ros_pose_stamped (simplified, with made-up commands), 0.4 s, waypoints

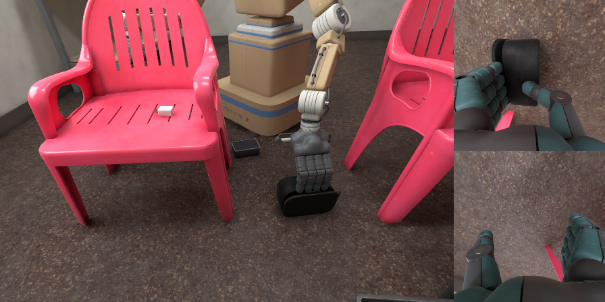R 661 -242 322, 0 0 -100, 0 100 0, 156, tips 0 -96 181, 43 93 184, 14 93 184, -14 93 184, -43 93 184. L 469 611 143, 8 12 -99, -55 -82 -14, 38, tips 0 -2 173, 43 -65 183, 14 -65 183, -14 -65 183, -43 -65 183. Camera 1092 953 743, -50 -63 -59, -76 65 -4
right_pose: {position: {x: 0.6606, y: -0.2424, z: 0.3216}, orientation: {x: 0.000, y: -1.000, z: 0.001, w: 0.001}}
right_gripper: {position: 0.1564}
right_thumb: {thumb_x: 0.0000, thumb_y: -0.0958, thumb_z: 0.1806}
right_index: {index_x: 0.0427, index_y: 0.0929, index_z: 0.1837}
right_middle: {middle_x: 0.0142, middle_y: 0.0929, middle_z: 0.1837}
right_ring: {ring_x: -0.0142, ring_y: 0.0929, ring_z: 0.1837}
right_little: {little_x: -0.0427, little_y: 0.0929, little_z: 0.1837}
left_pose: {position: {x: 0.4690, y: 0.6110, z: 0.1427}, orientation: {x: -0.954, y: 0.292, z: -0.021, w: 0.067}}
left_gripper: {position: 0.0381}
left_thumb: {thumb_x: 0.0000, thumb_y: -0.0016, thumb_z: 0.1726}
left_index: {index_x: 0.0427, index_y: -0.0655, index_z: 0.1834}
left_middle: {middle_x: 0.0142, middle_y: -0.0655, middle_z: 0.1834}
left_ring: {ring_x: -0.0142, ring_y: -0.0655, ring_z: 0.1834}
left_little: {little_x: -0.0427, little_y: -0.0655, little_z: 0.1834}

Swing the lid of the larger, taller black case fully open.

right_pose: {position: {x: 0.6607, y: -0.2423, z: 0.3222}, orientation: {x: 0.000, y: -1.000, z: 0.002, w: 0.002}}
left_pose: {position: {x: 0.4668, y: 0.6107, z: 0.1328}, orientation: {x: -0.954, y: 0.292, z: -0.019, w: 0.061}}
left_gripper: {position: 0.0709}
left_thumb: {thumb_x: 0.0000, thumb_y: 0.0210, thumb_z: 0.1819}
left_index: {index_x: 0.0427, index_y: -0.0759, index_z: 0.1811}
left_middle: {middle_x: 0.0142, middle_y: -0.0759, middle_z: 0.1811}
left_ring: {ring_x: -0.0142, ring_y: -0.0759, ring_z: 0.1811}
left_little: {little_x: -0.0427, little_y: -0.0759, little_z: 0.1811}
